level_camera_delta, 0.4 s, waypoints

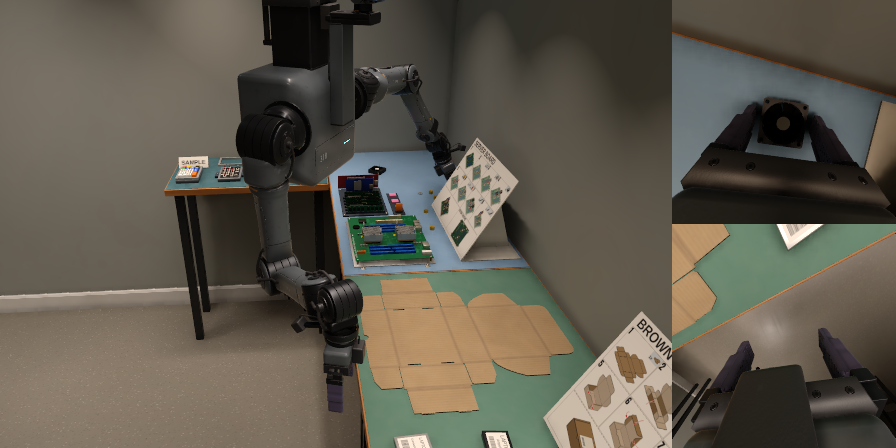R 1 801 870, 0 100 0, -21 0 -98, 94. L 466 878 2093, 43 90 6, 15 0 -99, 76. Base. Camera 897, -1 45 90, 100 1 0

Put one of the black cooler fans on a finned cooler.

R500500500500501500500 L500499499500500501479 B500500500
